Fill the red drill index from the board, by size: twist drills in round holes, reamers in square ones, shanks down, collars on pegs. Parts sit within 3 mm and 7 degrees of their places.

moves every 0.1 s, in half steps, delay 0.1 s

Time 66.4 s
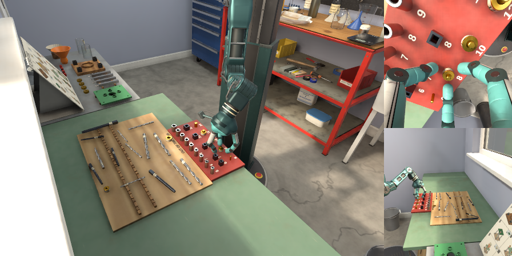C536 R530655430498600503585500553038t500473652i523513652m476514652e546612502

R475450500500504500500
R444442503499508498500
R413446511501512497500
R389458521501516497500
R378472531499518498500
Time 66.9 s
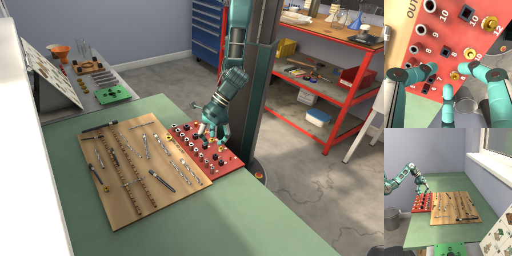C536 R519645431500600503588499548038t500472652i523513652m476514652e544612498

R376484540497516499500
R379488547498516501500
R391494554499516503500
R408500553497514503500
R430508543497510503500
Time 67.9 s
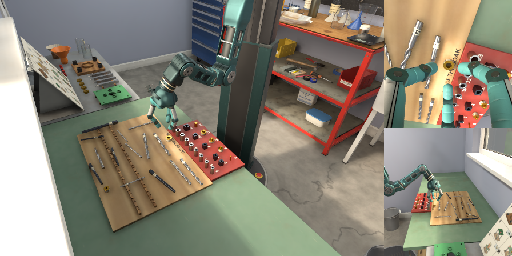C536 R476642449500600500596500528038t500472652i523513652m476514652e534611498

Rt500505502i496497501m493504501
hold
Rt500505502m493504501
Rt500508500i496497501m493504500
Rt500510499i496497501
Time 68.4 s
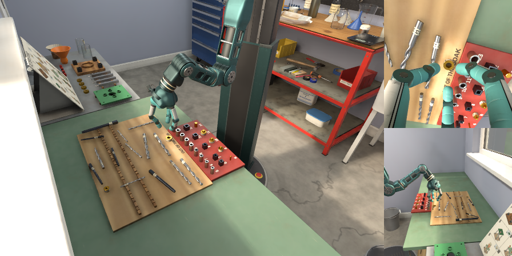C536 R476642449500600500596500528037t500477654i520511653m470517653e534611498

Rt500509498i495497501
Ri494496499m498501500
Ri494497498
hold
hold
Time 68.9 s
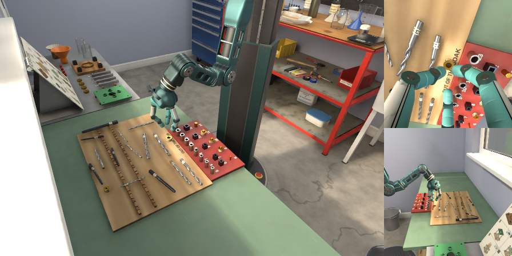C536 R476642449500600500596500528029t500487653i513507653m465520653e534611498

R499524503
R499546504
R499552504
R499546503
R500538500
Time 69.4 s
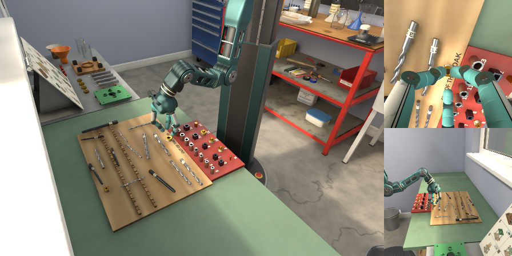C536 R476649449500600500596500528027t500488653i511506652m465520653e536611500

R500530500
R500522500
R500514500
R500506500
hold
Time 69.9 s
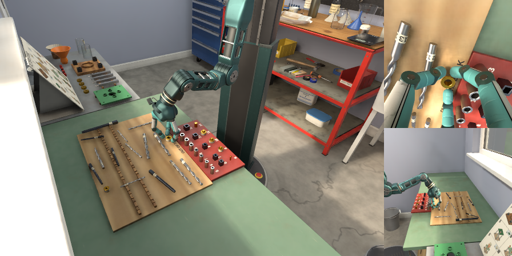C536 R476657450500600500596500528027t500488653i511506652m465520653e537612502

hold
hold
Rt500505500i496498500m504497500
hold
Rt500505500i496498500m504497500
Rt500505500i496497500m504497500
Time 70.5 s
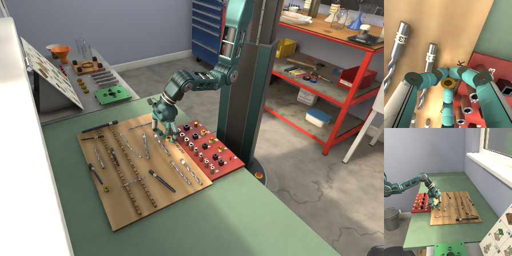C536 R476657450500600500596500528020t500492653i508505653m468518653e537612502

Ri496497500m505497500
Rt500502499i498499499m502499500
Rt500507495i491495494m509495497
Rt500513491i484491488m517490493
Rt500517489i479488484m521488490
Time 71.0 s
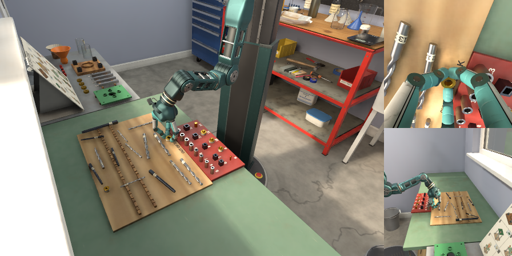C536 R476657450500600500596500528016t500493653i507504653m471517653e537612502

Ri480489485m520488491
Rt500512493i484491489m522487491
Rt500510494i486492490m518490493
hold
R500496500
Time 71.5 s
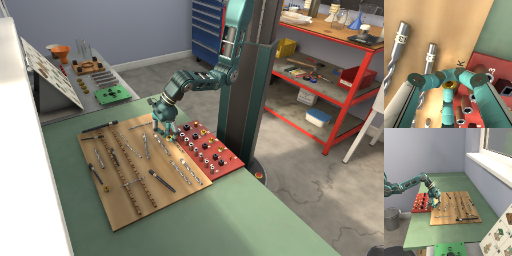C536 R476657450500600500596500528012t500497650i504502651m470517652e537612502

R499472498t500511494m519489493
R504444501500504500500i485491489
R529426512503516495500
R557426528503532491500t500512493i483490488m521488492
R587456548503552491500m521488491
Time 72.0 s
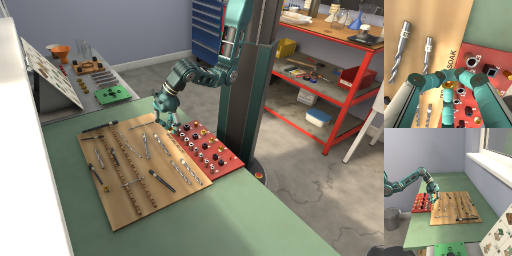C536 R480645451502600501598498520012t500497651i504502651m470517652e537611500

R603494566502566493500
R597518574502572499500
R580526573504570505500
R556530562504554507500
R533528544506536506500
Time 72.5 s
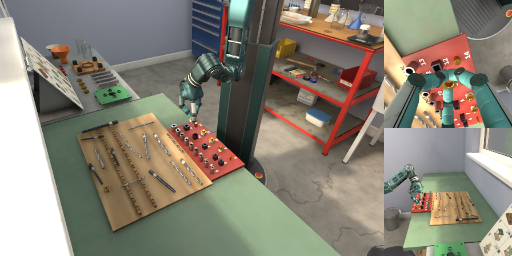C536 R503645468502600500593498463012t500497651i504502651m470517652e547613513

R516518524505518503500
hold
hold
hold
R500506500
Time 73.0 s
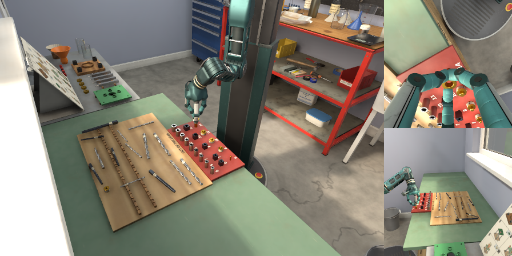C536 R506648473500600502588501453012t500497651i504502651m470517652e550612519

R501510497
R501512497
R499510498
R500510500
R500510500
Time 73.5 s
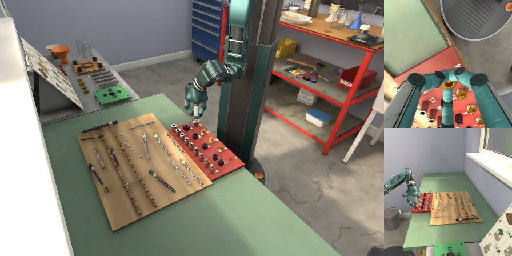C536 R506650472500600502588501453012t500497651i504502651m470517652e550612519

hold
hold
hold
R500508500
R500516500t500508495i489494492m514492495
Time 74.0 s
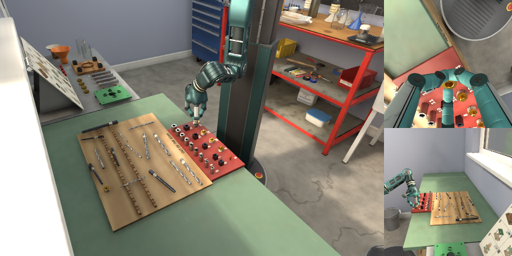C536 R506651472500600502588501453012t500497651i504502651m471517652e551612519

R502520499t500509495i488493491m515491494
R501516497
R501514497t500510494i486492490m518490493
R501510497t500512493i484491489m520489493
Ri483490488m520488492
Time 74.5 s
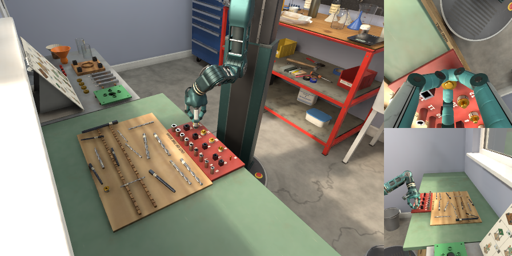C536 R506655473500600502588501453012t500497651i504502650m470517652e551612520

R501502497
hold
Rt500513492
Rt500497499i502501499m500500499
Rt500495499i504503500m493504500
Rt500495499m493504500
Rt500495499i504503500m491505501
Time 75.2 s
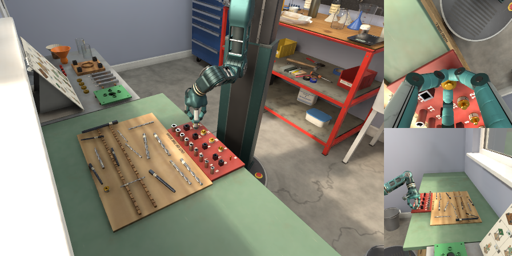C536 R506656473500600502588501453016t500494650i505503650m469518652e551612520

Rt500492501i504503500m492504501
Rt500490503i504503500m496502500
Rt500490503i506503501
Rt500495502i507504502
hold
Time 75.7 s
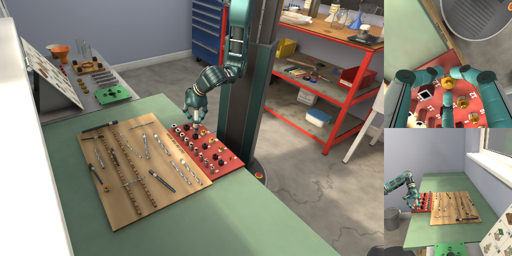C536 R506656472500600502588501453036t500482652i512507651m460523652e551612520

hold
R497476499
R494448496499498503500
R483424487496494508500
R472410479494490513500
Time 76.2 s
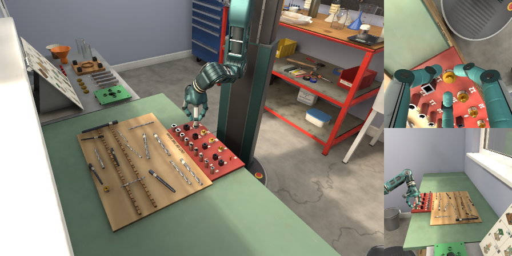C536 R505650472499600501588501453041t500480653i517510652m460523652e550612519

R459402477495486518500
R453404479498486521500
R464438486503490516500
R482480495506496506500
R510530505504504494500
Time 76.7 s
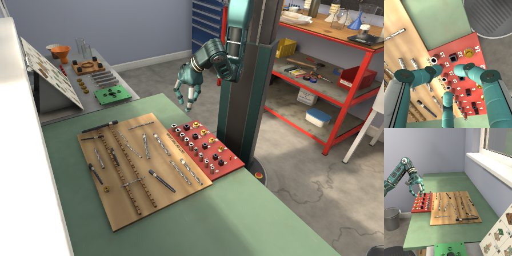C536 R495628467485599498592513463041t500480653i517510652m460523652e545613509

R533562512500510485500
R538562515497510484500
R529544512496508489500
R514524506
R505508503499502496500
